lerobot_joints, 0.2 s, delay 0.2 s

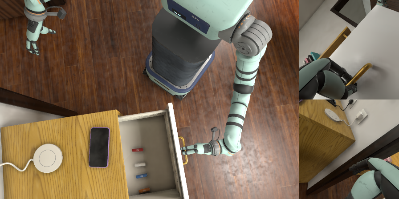R joints 59 91 -17 109 110 -97 66, 538 -364 273, 0 0 -100, 100 0 0, 81, tips 13 -10 103, 18 89 104, 3 90 105. L joints 18 24 23 93 130 -69 -59, 549 297 73, 61 -61 -50, -35 35 -87, 0, tips 13 -36 102, 17 -42 103, 2 -39 103. Torso joints 150. Camera 587 145 1056, -13 -9 -99, -59 81 0
{"right_j1.pos": 58.6, "right_j2.pos": 90.5, "right_j3.pos": -17.5, "right_j4.pos": 109.4, "right_j5.pos": 109.9, "right_j6.pos": -97.1, "right_j7.pos": 65.6, "right_grip.pos": 100, "right_thumb_x.pos": 12.6, "right_thumb_y.pos": -10.3, "right_thumb_z.pos": 103.3, "right_index_x.pos": 17.8, "right_index_y.pos": 89.0, "right_index_z.pos": 104.3, "right_middle_x.pos": 3.4, "right_middle_y.pos": 89.6, "right_middle_z.pos": 105.3, "left_j1.pos": 17.7, "left_j2.pos": 24.1, "left_j3.pos": 22.7, "left_j4.pos": 93.3, "left_j5.pos": 130.5, "left_j6.pos": -69.4, "left_j7.pos": -58.7, "left_grip.pos": 0, "left_thumb_x.pos": 12.5, "left_thumb_y.pos": -36.2, "left_thumb_z.pos": 102.2, "left_index_x.pos": 16.9, "left_index_y.pos": -41.8, "left_index_z.pos": 103.5, "left_middle_x.pos": 2.4, "left_middle_y.pos": -38.8, "left_middle_z.pos": 102.5, "t1.pos": 150.2}

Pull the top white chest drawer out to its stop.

{"right_j1.pos": 58.6, "right_j2.pos": 90.5, "right_j3.pos": -17.5, "right_j4.pos": 109.4, "right_j5.pos": 109.7, "right_j6.pos": -97.1, "right_j7.pos": 65.7, "right_grip.pos": 100, "right_thumb_x.pos": 12.6, "right_thumb_y.pos": -10.3, "right_thumb_z.pos": 103.3, "right_index_x.pos": 17.8, "right_index_y.pos": 89.0, "right_index_z.pos": 104.3, "right_middle_x.pos": 3.4, "right_middle_y.pos": 89.6, "right_middle_z.pos": 105.3, "left_j1.pos": 10.2, "left_j2.pos": 27.8, "left_j3.pos": 28.6, "left_j4.pos": 94.9, "left_j5.pos": 140.5, "left_j6.pos": -76.1, "left_j7.pos": -58.1, "left_grip.pos": 0, "left_thumb_x.pos": 16.2, "left_thumb_y.pos": -61.6, "left_thumb_z.pos": 88.0, "left_index_x.pos": 16.4, "left_index_y.pos": -24.9, "left_index_z.pos": 94.2, "left_middle_x.pos": 4.6, "left_middle_y.pos": -33.0, "left_middle_z.pos": 98.6, "t1.pos": 150.6}
